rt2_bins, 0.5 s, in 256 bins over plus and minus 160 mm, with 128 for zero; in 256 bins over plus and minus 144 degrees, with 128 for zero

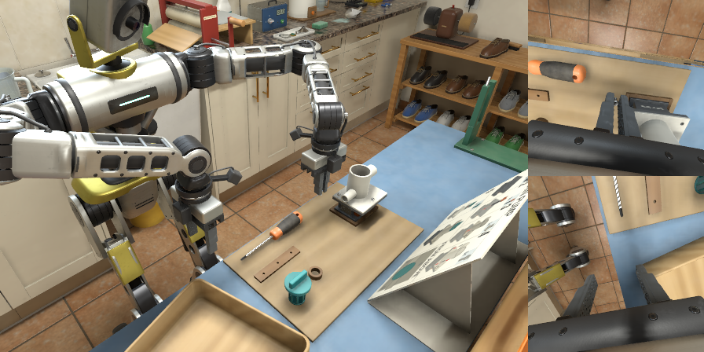R 383 -37 920, -1 0 -100, 100 0 -1, 59. L 427 304 891, 0 0 -100, 8 100 0, 8. Base. Camera 881 -318 1494, -59 55 -60, 69 73 -1

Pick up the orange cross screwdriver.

0 142 220 110 128 128 128 117 134 204 149 128 128 125 255 128 128 128
